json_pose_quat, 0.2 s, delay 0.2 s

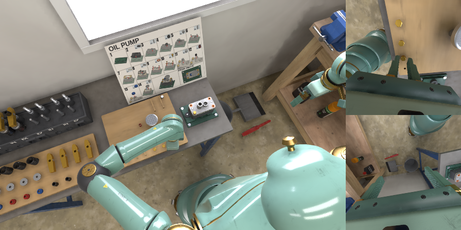R 310 -381 236, 0 0 -100, 0 100 0, 110. L 389 135 48, 0 0 -100, 94 -35 0, 21. Base. Camera 189 211 953, 33 -13 -94, -38 -93 0
{"right": {"position": [0.310, -0.381, 0.236], "rotation": [0.000, 0.000, -1.000, 0.000], "gripper": 0.110}, "left": {"position": [0.389, 0.135, 0.048], "rotation": [0.002, -0.822, -0.570, 0.001], "gripper": 0.021}, "base": [0.000, 0.000, 0.000]}

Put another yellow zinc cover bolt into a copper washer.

{"left": {"position": [0.389, 0.135, 0.036], "rotation": [0.002, -0.823, -0.567, 0.001]}}
